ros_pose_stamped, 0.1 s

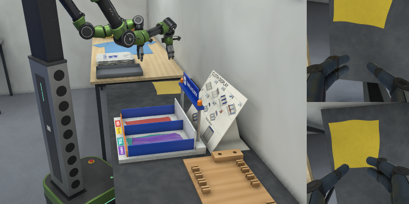R 657 -215 233, 8 -6 -100, -53 -84 1, 32, tips 0 -25 145, 12 24 147, -12 24 147. L 494 -99 233, 1 2 -100, -53 -85 -2, 32, tips 0 25 145, 12 -24 147, -12 -24 147. Base. Camera -802 -1626 795, 62 67 -41, 73 -68 -2
right_pose: {position: {x: 0.6567, y: -0.2149, z: 0.2330}, orientation: {x: 0.959, y: -0.278, z: 0.045, w: 0.020}}
right_gripper: {position: 0.0324}
right_thumb: {thumb_x: 0.0000, thumb_y: -0.0254, thumb_z: 0.1452}
right_index: {index_x: 0.0115, index_y: 0.0243, index_z: 0.1466}
right_middle: {middle_x: -0.0115, middle_y: 0.0239, middle_z: 0.1465}
left_pose: {position: {x: 0.4936, y: -0.0992, z: 0.2333}, orientation: {x: -0.961, y: 0.277, z: 0.000, w: 0.009}}
left_gripper: {position: 0.0324}
left_thumb: {thumb_x: 0.0000, thumb_y: 0.0253, thumb_z: 0.1455}
left_index: {index_x: 0.0115, index_y: -0.0243, index_z: 0.1466}
left_middle: {middle_x: -0.0115, middle_y: -0.0240, middle_z: 0.1468}
base: {forward: 0.0000, left: 0.0000, turn_left: 0.000}

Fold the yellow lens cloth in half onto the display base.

right_pose: {position: {x: 0.7065, y: -0.2437, z: 0.2496}, orientation: {x: 0.956, y: -0.290, z: 0.027, w: 0.016}}
right_gripper: {position: 0.0326}
right_thumb: {thumb_x: 0.0000, thumb_y: -0.0255, thumb_z: 0.1451}
right_index: {index_x: 0.0115, index_y: 0.0244, index_z: 0.1465}
right_middle: {middle_x: -0.0115, middle_y: 0.0245, middle_z: 0.1465}
left_pose: {position: {x: 0.5437, y: -0.1283, z: 0.2503}, orientation: {x: -0.958, y: 0.287, z: -0.003, w: 0.007}}
left_gripper: {position: 0.0322}
left_thumb: {thumb_x: 0.0000, thumb_y: 0.0254, thumb_z: 0.1454}
left_index: {index_x: 0.0115, index_y: -0.0244, index_z: 0.1466}
left_middle: {middle_x: -0.0115, middle_y: -0.0238, middle_z: 0.1467}
base: {forward: 0.0001, left: 0.0001, turn_left: 0.000}
